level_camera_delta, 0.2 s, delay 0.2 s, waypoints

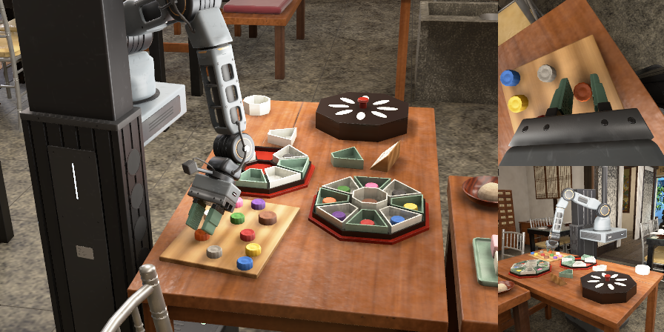R -123 789 1392, -39 71 -59, -83 0 55, 32. Base. Camera 834, -1 42 91, 100 2 0

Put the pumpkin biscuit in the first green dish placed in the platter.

R500490500499501499498 B500500500
